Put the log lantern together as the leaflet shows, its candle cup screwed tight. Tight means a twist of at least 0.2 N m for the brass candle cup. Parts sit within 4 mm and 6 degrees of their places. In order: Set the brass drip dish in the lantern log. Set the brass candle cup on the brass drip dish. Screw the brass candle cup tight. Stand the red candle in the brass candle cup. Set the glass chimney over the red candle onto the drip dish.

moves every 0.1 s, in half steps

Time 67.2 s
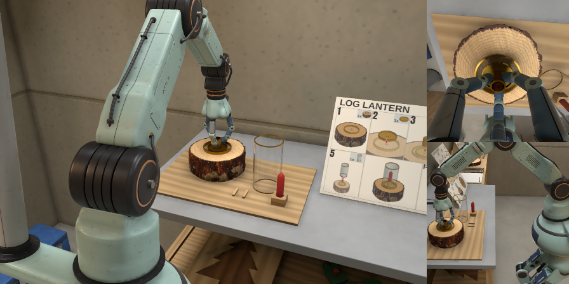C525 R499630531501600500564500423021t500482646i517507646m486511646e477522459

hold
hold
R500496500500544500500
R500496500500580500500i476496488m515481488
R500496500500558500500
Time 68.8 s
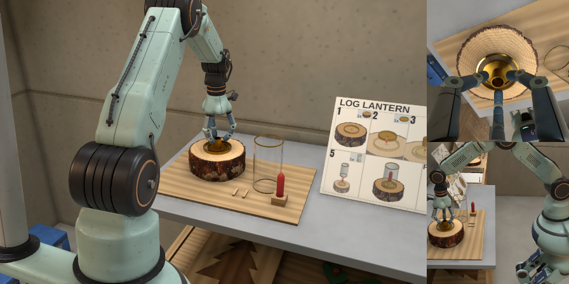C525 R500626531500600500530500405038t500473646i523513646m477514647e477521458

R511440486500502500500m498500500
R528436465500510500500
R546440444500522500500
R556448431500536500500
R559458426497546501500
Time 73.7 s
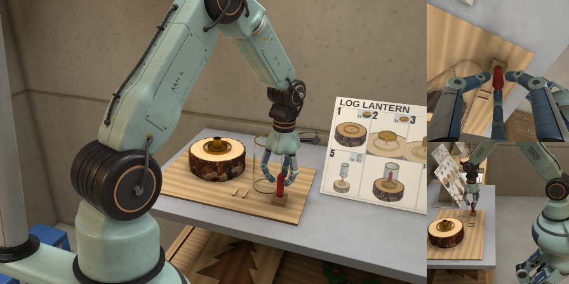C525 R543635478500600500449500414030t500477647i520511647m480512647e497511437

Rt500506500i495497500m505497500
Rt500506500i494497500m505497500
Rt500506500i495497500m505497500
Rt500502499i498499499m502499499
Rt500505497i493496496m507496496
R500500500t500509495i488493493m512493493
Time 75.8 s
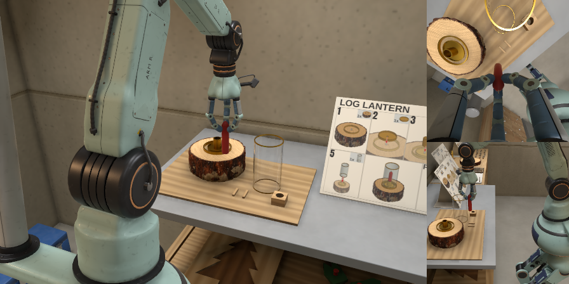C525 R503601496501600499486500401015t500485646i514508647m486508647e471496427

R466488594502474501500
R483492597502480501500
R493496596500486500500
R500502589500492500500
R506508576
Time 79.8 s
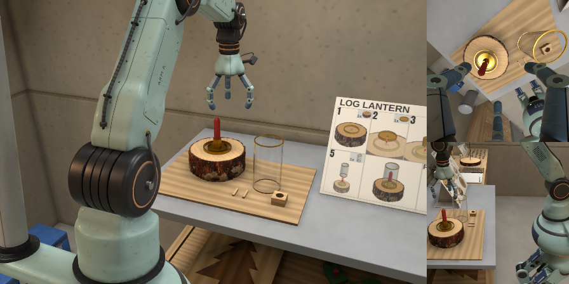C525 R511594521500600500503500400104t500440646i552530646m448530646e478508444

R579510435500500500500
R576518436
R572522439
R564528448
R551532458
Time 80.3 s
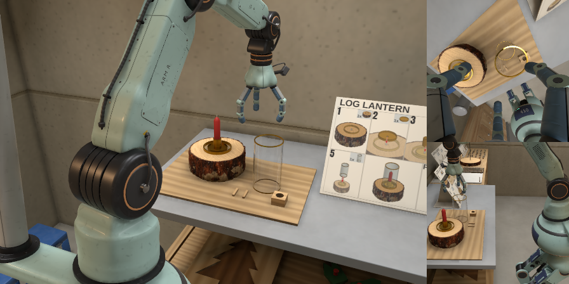C525 R530598506500600500503500400104t500440646i552530646m448530646e485506438

R534534471
R520532482
R510526492
R503518499
R500510500
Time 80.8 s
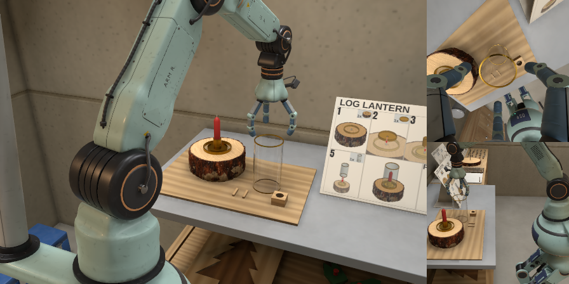C525 R537607500500600500503500400104t500440646i552530646m448530646e488507438

R500504500
hold
hold
hold
R500508500t500505500i497498500m503498500
R500520500t500509500i492495500m508495500
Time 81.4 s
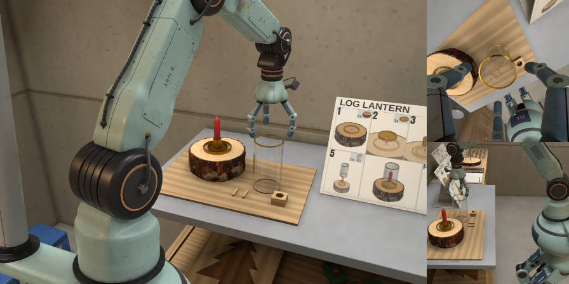C525 R537608500500600500503500400103t500441646i552530646m449530646e488508438

R500532500t500504500i498499500m503499500
R500538500t500498500m499501500
R500536500i502501500
R500532500
R500524500
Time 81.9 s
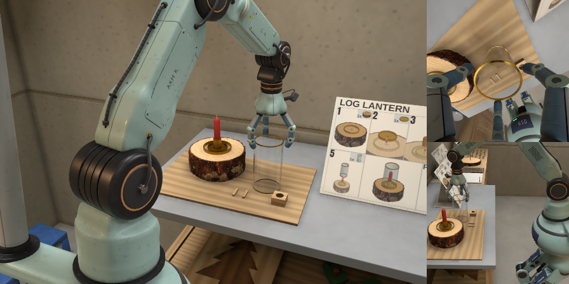C525 R537617500500600500503500400098t500443647i549528646m451529646e490511441

R500516500
R500508500
hold
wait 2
Rt500506500i495497500m505497500
hold
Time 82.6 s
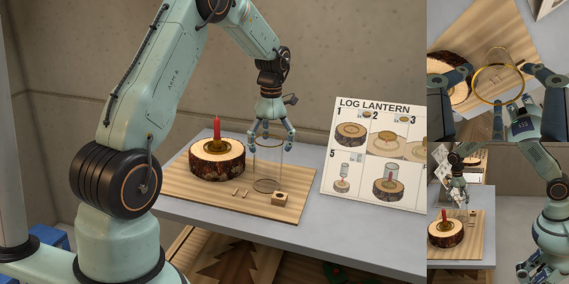C525 R537619500500600500503500400098t500443647i549528646m451529646e491511442

hold
Rt500503500i495497500m505497500
Rt500504500
Rt500504500i499500500m504497500
Rt500501500i498499500m502499500
Rt500505500i492496500m507496500
Rt500509499i486492498m513493498
R500498500t500512498i484491497m516491497
R500486500
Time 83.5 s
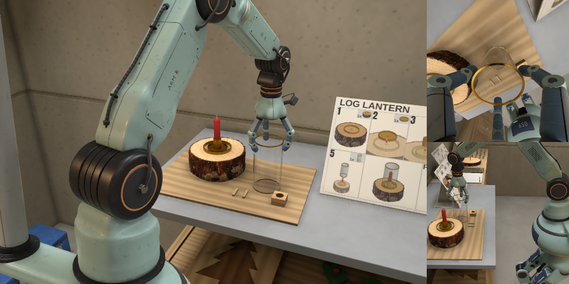C525 R537619500500600500503500400082t500451647i542524647m458524646e491511442

R500470500m515492498
R500450500
R497430501
R491408506
R486398512
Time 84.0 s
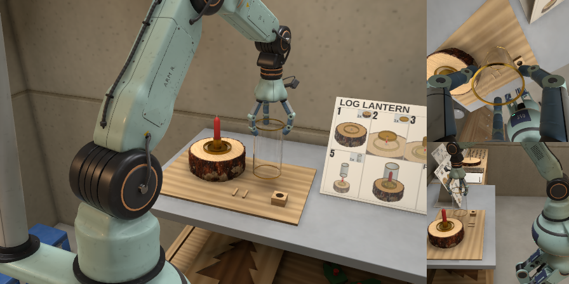C525 R537604501500600500503500400081t500452646i542524646m458524646e487507437

R478394517
R469398524
R459406533
R451414543
R442424549
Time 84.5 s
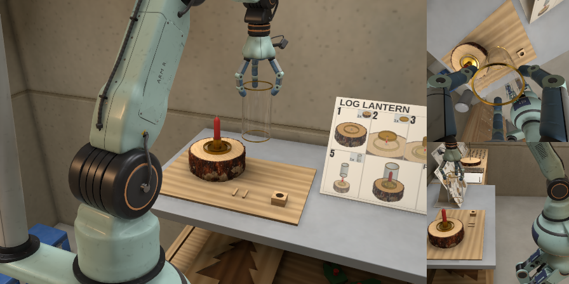C525 R527577509501600500503500400081t500452646i542524646m458524646e481503435

R434434556
R427446559
R422458563
R421478565
R427502563
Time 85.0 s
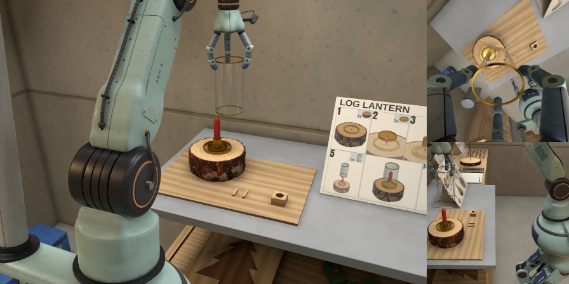C525 R507564525501600500503500400081t500452646i542524646m458524646e475507444

R450546544501500503500
R476584520
R492592505
R498582499
R501562498
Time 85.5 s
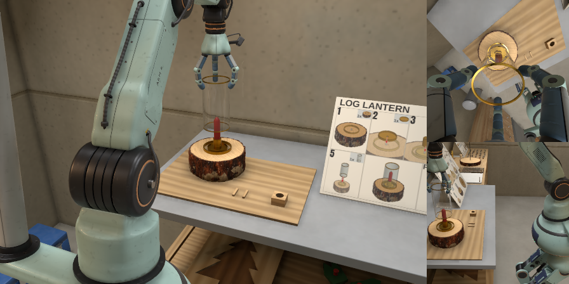C525 R499583531499600500503500400081t500452646i542524646m458524646e474510449

R501548498
R501532498
R501518498
R500506500
hold
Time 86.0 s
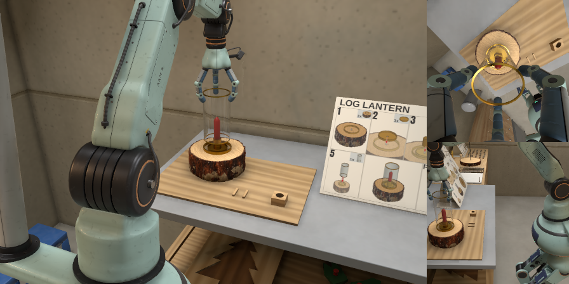C525 R499591531499600500503500400081t500452646i542524646m458524646e474511449

R500498500i485491498m516493498
hold
hold
R500510493505500499500
R497522486512500496500
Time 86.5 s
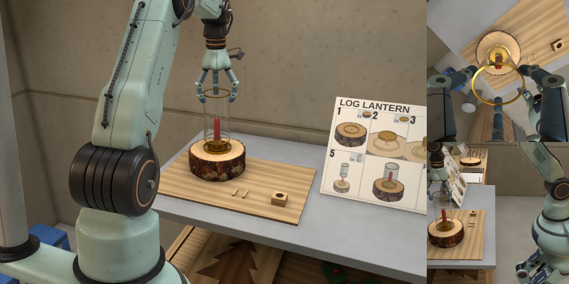C525 R499593531500600502503502400081t500452646i543524647m459525647e474510448

R496524484513500494500
R495520485512500496500
R496516488511500497500
R496510488509500496500
R496504488
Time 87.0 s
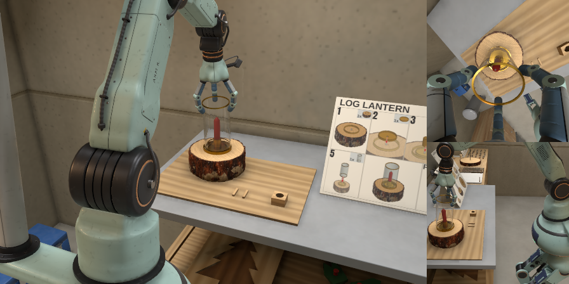C525 R498598527504599513503512401081t500452646i543524647m459525647e472504441

R497500489
R496500491
R498500492
R499500497497500501500
R502502504493500503500
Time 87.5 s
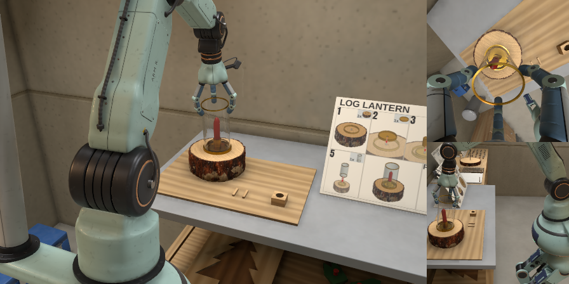C525 R498598525504599513503512401081t500452646i543524647m459525647e471503440

R503504514491500504500t500510499i483492497m514492497
R506506518488500504500
R506504520486500503500
R506504520488500504500
R505504515492500502500
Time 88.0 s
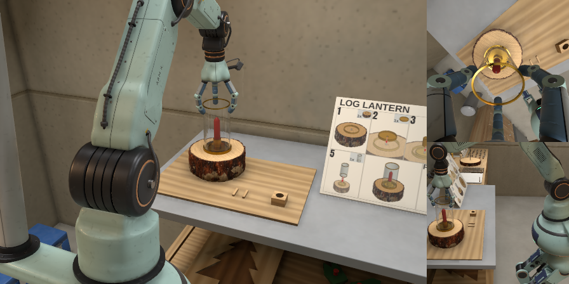C525 R499600530500600502503502400081t500452646i542524647m458524647e474510449

R504504509495500501500
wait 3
Rt500505499i492496499m508496499
Rt500501500i500500501m501500500
Rt500498500i502501500m498501500
Rt500496500i503502500m497502500
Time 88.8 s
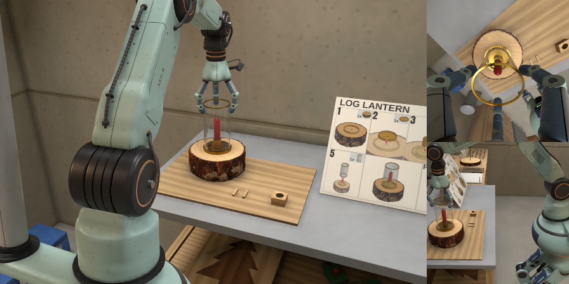C525 R499600531500600500503500400084t500450646i543525647m456525646e475512451

R500488500t500490500i509505500m492505500
R500474500t500490500m491505500
R500454500t500494500m494504500
R497438493m498501500
R490430470
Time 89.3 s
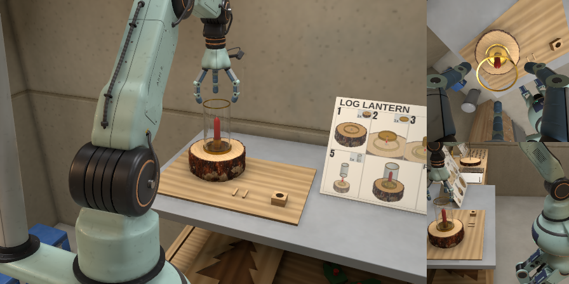C525 R499589530500600500503500400104t500440646i552530647m448530647e474510449

R482434445
R473456421
R470482407
R468500401
R469510404
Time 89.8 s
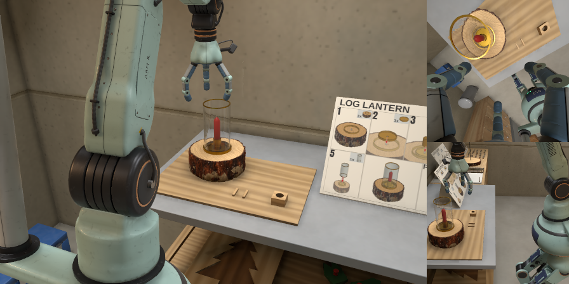C525 R492582506500600501503501400104t500440646i552530647m448530647e468496428

R472516415
R477518430
R485512456
R493504477
R498494492
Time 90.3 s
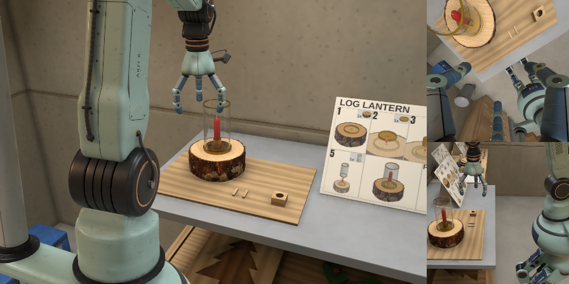C525 R487585493500600500503500400104t500440646i552530647m448530647e463491415

R499488497
R500490500
hold
hold
hold
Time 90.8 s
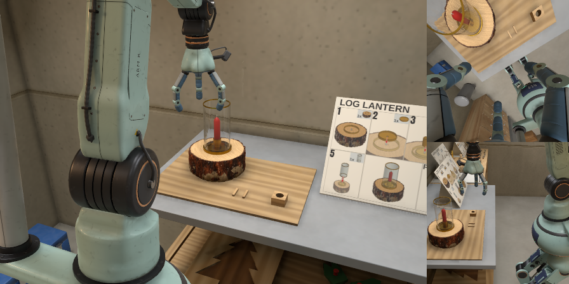C525 R487583493500600500503500400104t500440646i552530647m448530647e463490414

hold
hold
hold
hold
hold
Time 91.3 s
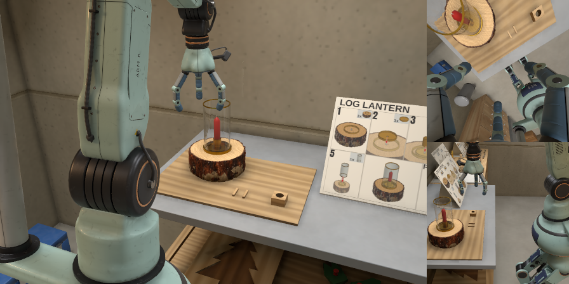C525 R487583493500600500503500400104t500440646i552530647m448530647e463490414

done
